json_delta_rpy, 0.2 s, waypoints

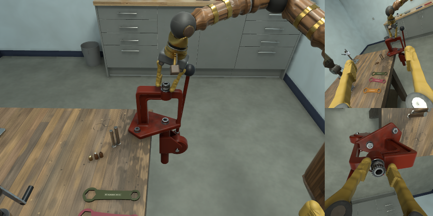R 499 -444 199, 21 -6 -97, 94 -26 22, 34. L 378 91 365, 39 -92 -7, -91 -37 -19, 100. Camera 502 197 620, 1 -77 -63, -100 -2 0

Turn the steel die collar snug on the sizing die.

{"right": {"position": {"x": -1.6, "y": -6.7, "z": -0.3}, "rotation": {"roll": 0.1, "pitch": 0.0, "yaw": 7.5}}, "left": {"position": {"x": 0.3, "y": 0.1, "z": -0.1}}}
